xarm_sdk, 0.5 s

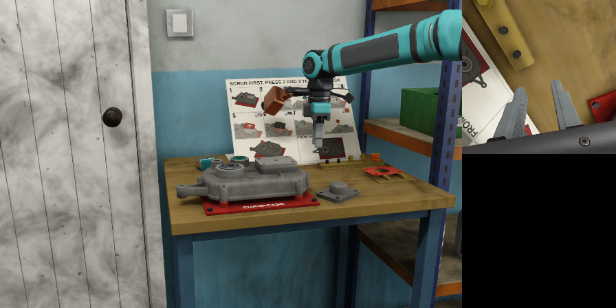R 760 -57 89, 1 1 -100, -80 60 0, 31. Camera -39 819 360, 79 -56 -25, -58 -81 -2
arm.set_servo_cartesian([759.6, -57.4, 89.3, 179.9, 0.6, -127.2])
arm.set_gripper_position(236)

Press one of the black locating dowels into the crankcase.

arm.set_servo_cartesian([756.7, -103.9, 57.0, 180.0, 0.1, -123.5])
